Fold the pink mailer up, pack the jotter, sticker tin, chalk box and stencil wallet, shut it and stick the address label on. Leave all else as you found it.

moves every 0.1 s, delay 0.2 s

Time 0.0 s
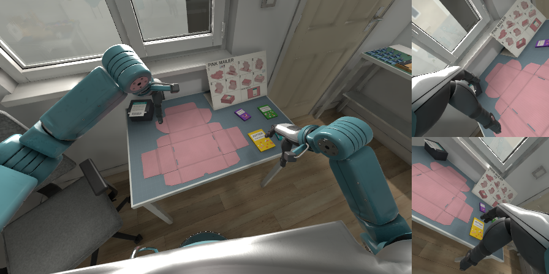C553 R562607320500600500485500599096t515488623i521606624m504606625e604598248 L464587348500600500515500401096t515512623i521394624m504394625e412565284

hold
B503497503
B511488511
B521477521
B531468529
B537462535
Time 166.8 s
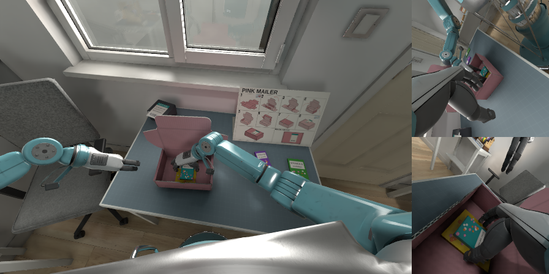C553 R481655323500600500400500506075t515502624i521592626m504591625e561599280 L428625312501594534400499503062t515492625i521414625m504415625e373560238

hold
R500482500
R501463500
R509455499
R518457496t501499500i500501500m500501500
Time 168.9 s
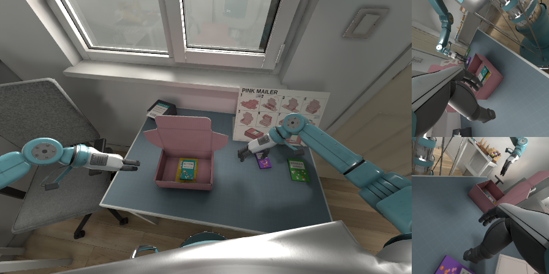C553 R558644333499600499400499491076t515501624i521593626m504593625e608585274 L428625312501594534400499503062t515492625i521414625m504415625e373560238

R527509513
R510503504
hold
hold
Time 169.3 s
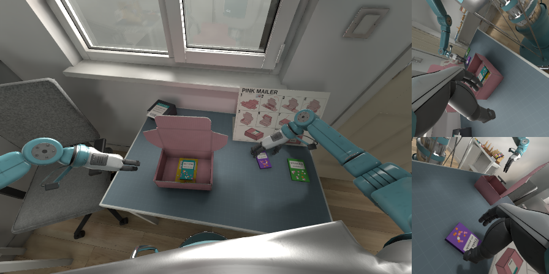C553 R570647338500600500401500487076t515501624i521593626m504593625e606583278 L428625312500594534400499503062t515492625i521414625m504415625e373560238

R502513499
R504524497500499500500
R502526497
R501520499
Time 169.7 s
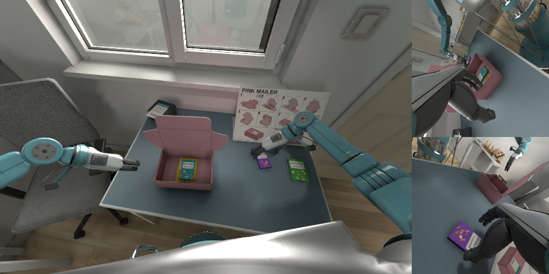C553 R571652338500600500401500487076t515501624i521593626m504593625e605585278 L428625312500594534400499503062t515492625i521414625m504415625e373560238

R500511500
hold
hold
Rt500504500i500498500m500497500
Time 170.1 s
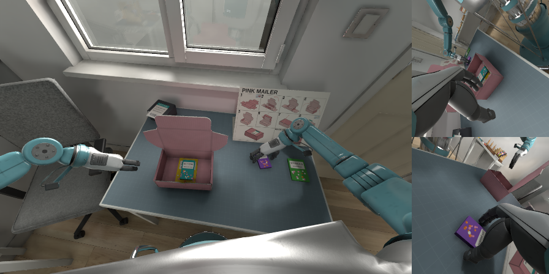C553 R571658338500600500401500486076t515502624i521592626m504592625e602586279 L428625312501594534400499503062t515492625i521414625m504415625e373560238

Rt500506500i500496500m500495500
hold
Rt500506500i500496500m500495500
Rt500505500i500496500m500495500
Rt500505500i500496500m500495500
Rt499505500i500496500m500495500
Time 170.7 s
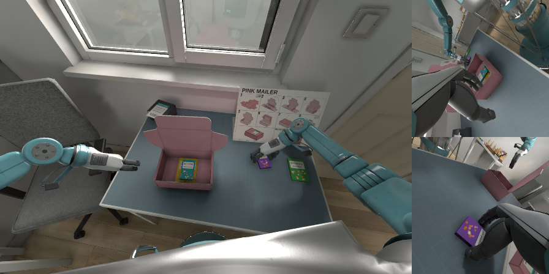C553 R571658338500600500401500486063t516509624i521587626m504586625e603586279 L428625312501594534400499503062t515492625i521414625m504415625e373560238

Rt499504500i500496500m500495500
Rt500504500i500496500m500495500
Rt500504500i500496500m500495500
Rt500499500i500495500m499500500
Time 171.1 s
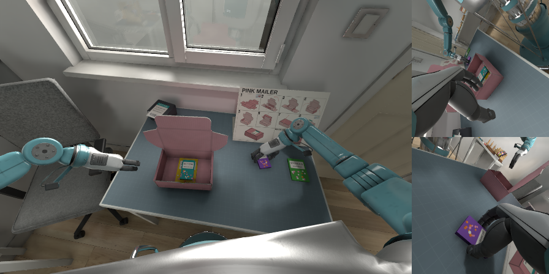C553 R571658338500600500401500486054t515513624i521583626m505581625e603586279 L428625312501594534400499503062t515492625i521414625m504415625e373560238

Ri500495500
Rt500501500i501500500m500499500
Rt501508500i500497500m500497500
Rt501515499i500494499m500495499
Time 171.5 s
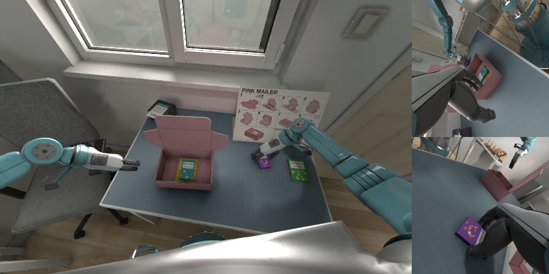C553 R571658338500600500401500486054t515511624i521579626m504580625e603586279 L428625312501594534400499503062t515492625i521414625m504415625e373560238

Rt501518498i499491499m500494499
Rt501516498i500490499
Rt501516498i500489499m500493499
hold
hold
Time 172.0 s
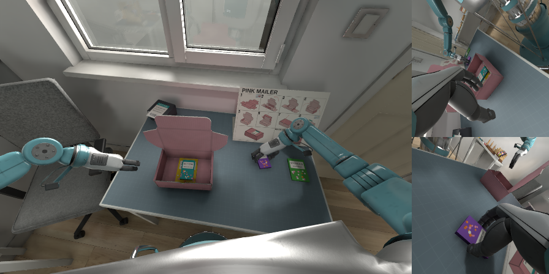C553 R571658338500600500401500486050t515514625i521579626m504579625e603586279 L428625312501594534400499503062t515492625i521414625m504415625e373560238

R499485499
R497470498
R485466493500502500500
R471472487500503500500
R460479482499504500500
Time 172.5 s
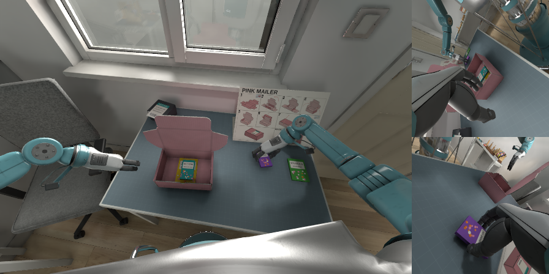C553 R570650337500600500401500487050t515514625i521579626m504579626e607584276 L428625312501594534400499503062t515492625i521414625m504415625e373560238

R455483479499505500500
R452485478500505501500
R452485478500505501500
R451485478500505501500
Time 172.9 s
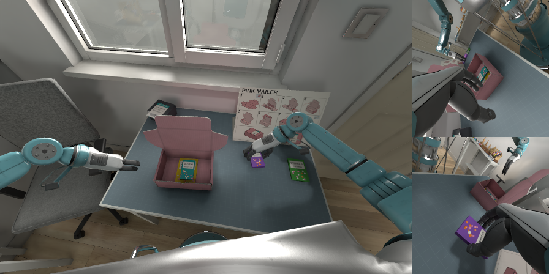C553 R553641329501600500400501493050t515514625i521579626m504579626e609586272 L428625312501594534400499503062t515492625i521414625m504415625e373560238

R451486479500505501500
R450488483500504501500
R449490488499504500500
R447494495499503500500
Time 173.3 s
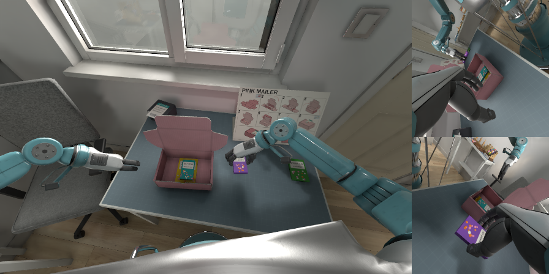C553 R532635320500600500400500500050t515514625i521579626m504579626e603591272 L428625312500594534400499503062t515492625i521414625m504415625e373560238

R446497501500502501500
R446499505
R446500506500501500500
R446500507500502500500
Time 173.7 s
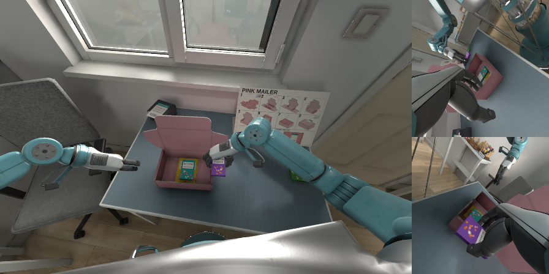C553 R509633319500600500400500504050t515514625i521579626m504579626e586596278 L428625312500594534400499503062t515492625i521414625m504415625e373560238

R448502507
R458512506
R470524506501501500500
R484534504t500517497m501493498
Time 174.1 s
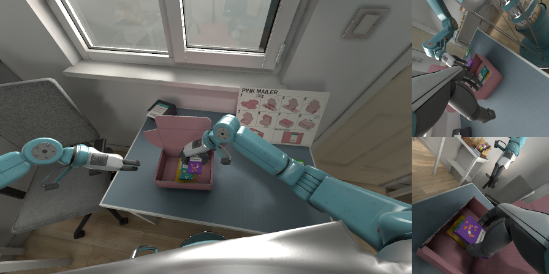C553 R487634322500600499400500506050t515514625i521579626m504579626e568597284 L428625312500594534400499503062t515492625i521414625m504415625e373560238

R495537502
R501532501500500501500
R501522500
R500511500
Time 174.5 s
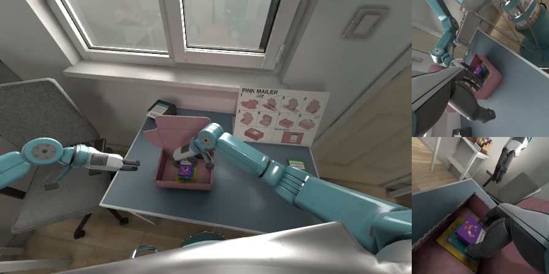C553 R481648323501600500400501507050t515514624i521579626m504579625e562598282 L428625312500594534400499503062t515492625i521414625m504415625e373560238

R500503500
hold
hold
Rt500509499i499495499m500497499
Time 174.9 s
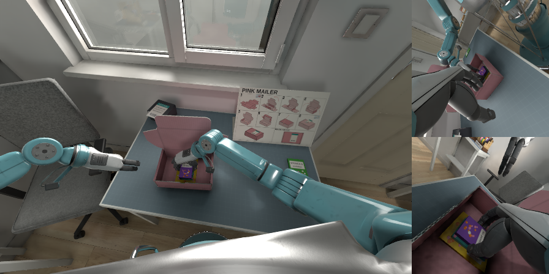C553 R481652323500600500400500507051t515514624i521579626m504579625e562599281 L428625312501594534400499503062t515492625i521414625m504415625e373560238

Rt500499500i500499500m500499500
Ri500501500m500501500
Rt500498500i500502500m500502500
Rt500499500i500502500m500503500
Rt500498500i500503500m500503500
Rt500493500i500508500m500508500
Rt500492500i500508500m500508500
Rt500494500m500506500
hold
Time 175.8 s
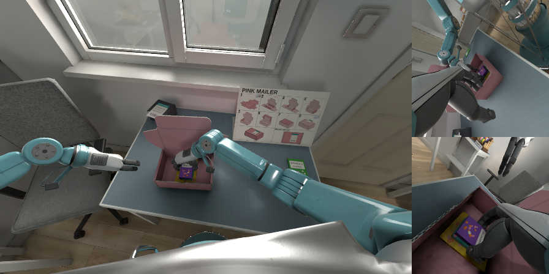C553 R481652323500600500400500507063t515508624i521586626m504586625e562599281 L428625312501594534400499503062t515492625i521414625m504415625e373560238

hold
hold
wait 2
R501481500
R504462499t500497500i500503500m500503500
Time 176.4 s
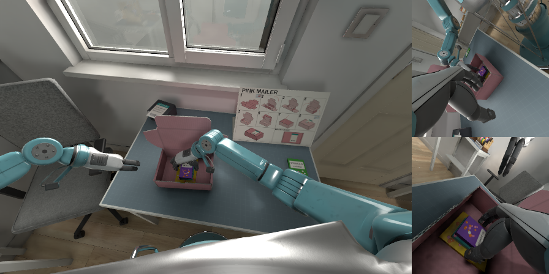C553 R481652323500600500400500507071t515504624i521589626m504590625e562599281 L428625312501594534400499503062t515492625i521414625m504415625e373560238

R516455496t500492500i500509500m500509500
R530460493t500488499i500509500m500513500e528498499
R543474492i500507500
R552489492t500494500i500506500
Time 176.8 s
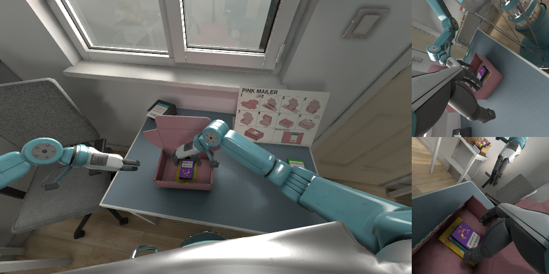C553 R488635322500600500400500507085t515497624i521597626m504597625e570597283 L428625312501594534400499503062t515492625i521414625m504415625e373560238

R556498492499501499500
R556500493
R556501494
R556502495500500500500
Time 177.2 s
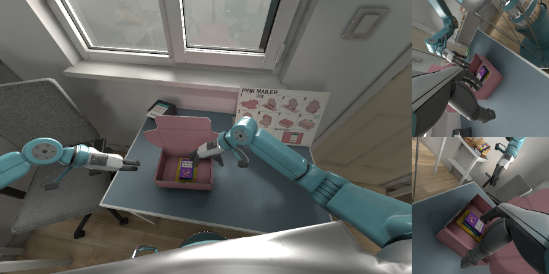C553 R510632318500600500400500508096t515491624i521602626m504603625e590596276 L428625312501594534400500503062t515492625i521414625m504415625e373560238

R556505499500501500500
R556508502
R556510505
R555510506500501500500e527483483
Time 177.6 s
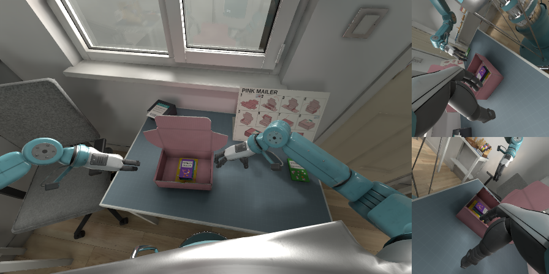C553 R534634317500600500400500509096t515491624i521601626m504603625e608589268 L428625312501594534400500503062t515492625i521414625m504415625e373560238

R555511506
R555511506
R556510507500501499500
R556511507
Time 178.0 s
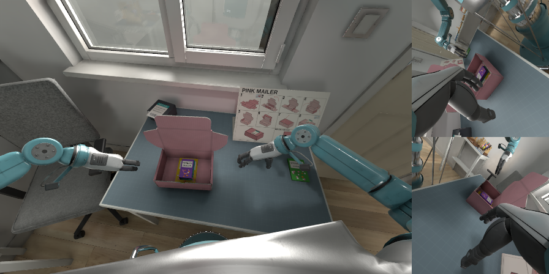C553 R558638320499600500400499509096t515491624i521601626m504603625e619581261 L428625312501594534400499503062t515492625i521414625m504415625e373560238

R555511506
R555511506500501500500
R555510506
R555510507500501499500
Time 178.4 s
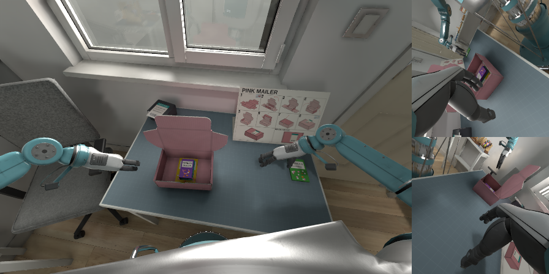C553 R582643322499600500401499511096t515491624i521601626m504603625e624576258 L428625312501594534400499503062t515492625i521414625m504415625e373560238

R555510507
R551510506
R532507503
R511503501
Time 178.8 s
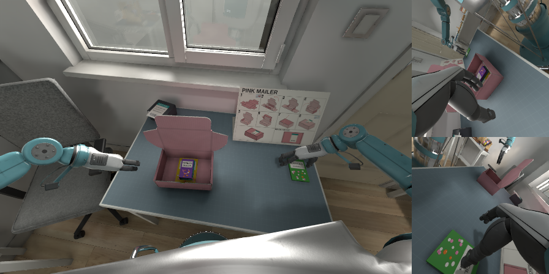C553 R605647325499600500401499512096t515491624i521601626m504603625e623575260 L428625312501594534400499503062t515492625i521414625m504415625e373560238

R501500500
hold
R500500500
hold
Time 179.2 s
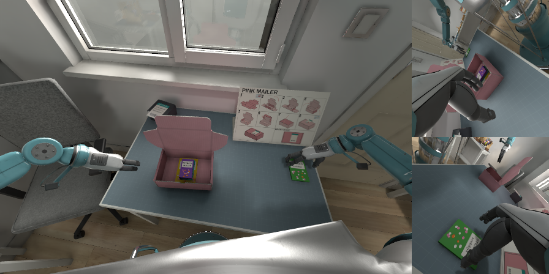C553 R608647325500600500401500512096t515491624i521601626m504603625e623575261 L428625312501594534400499503062t515492625i521414625m504415625e373560238

R501507499
R504519498
R504525498
R503523499
R501516500
